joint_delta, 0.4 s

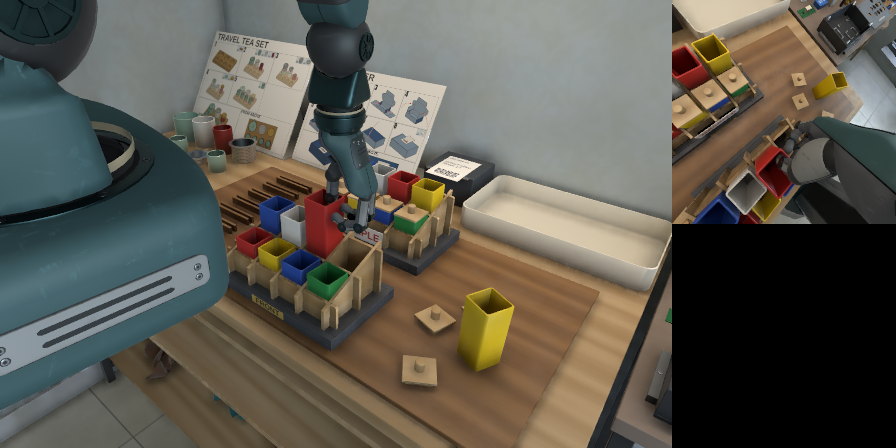R joints -17 37 128 15 92, 419 142 164, -14 59 -80, 21 -77 -60, 0, tips 19 58 117, 24 69 102, 4 71 109. Torso joints 748. Base. Camera 19 -326 498, 57 64 -51, 75 -67 0

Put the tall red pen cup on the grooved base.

R499510498492502500t501506496i500499500m500498500
